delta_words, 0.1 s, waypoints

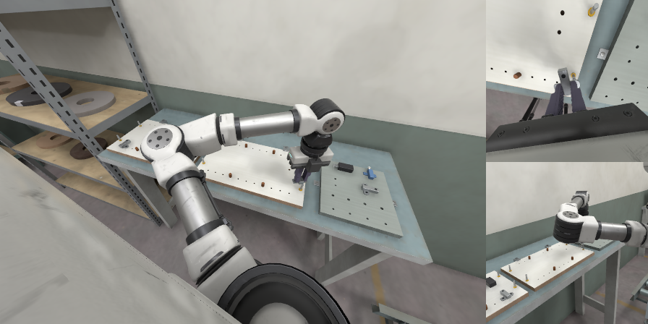R 190 424 341, 0 100 0, 99 0 12, 15. Base. Head 28 46. Camera 493, 0 72 70, 100 0 0

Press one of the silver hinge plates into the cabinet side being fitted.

R left 22 near 6 cw 9 close 15 B500500500
